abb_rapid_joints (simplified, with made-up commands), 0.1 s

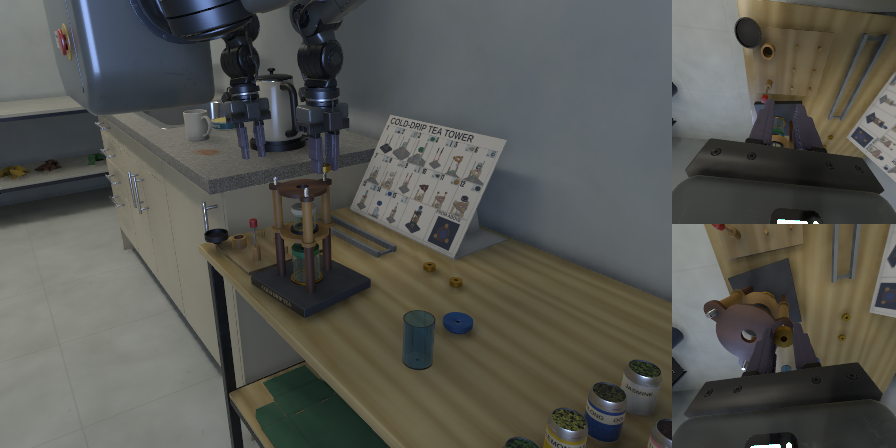R joints 105 8 -112 117 -66 4 -76, 342 -5 1022, 1 0 -100, 100 5 1, 27. L joints 108 64 -124 141 -63 -5 67, 294 236 1006, -1 -17 -98, 100 -9 0, 28. Torso joints 500. Base. Camera -192 -880 1312, 50 78 -38, 84 -55 -2
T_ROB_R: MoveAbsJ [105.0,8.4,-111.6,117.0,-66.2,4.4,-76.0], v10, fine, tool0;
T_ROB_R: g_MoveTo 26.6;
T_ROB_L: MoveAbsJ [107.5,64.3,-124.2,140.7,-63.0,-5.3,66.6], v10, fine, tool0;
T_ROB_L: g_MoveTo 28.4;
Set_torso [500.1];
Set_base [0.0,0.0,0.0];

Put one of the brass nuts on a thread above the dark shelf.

T_ROB_R: MoveAbsJ [104.6,8.2,-112.0,116.8,-65.9,3.9,-76.2], v30, fine, tool0;
T_ROB_R: g_MoveTo 22.1;
Set_base [0.1,0.0,0.0];
